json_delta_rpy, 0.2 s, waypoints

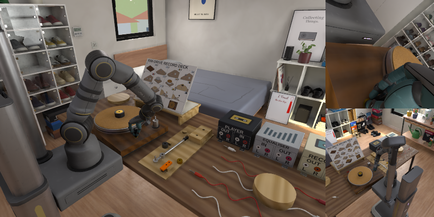R 329 -9 858, 0 5 -100, -38 92 5, 5, tips 15 31 104, 19 45 104, 3 50 104. Base. Camera -203 -683 1417, 67 60 -44, 66 -75 -2

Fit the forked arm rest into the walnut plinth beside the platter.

{"arm": {"position": {"x": 0.7, "y": 0.0, "z": 0.8}, "rotation": {"roll": -0.1, "pitch": 0.0, "yaw": 0.3}, "grip": 0.08, "thumb": {"thumb_x": -1.0, "thumb_y": -1.6, "thumb_z": 0.0}, "index": {"index_x": 0.0, "index_y": 2.0, "index_z": 0.0}, "middle": {"middle_x": 0.0, "middle_y": 1.0, "middle_z": 0.1}}, "base": {"forward": 0.0, "left": 0.1, "turn_left": 0.0}}
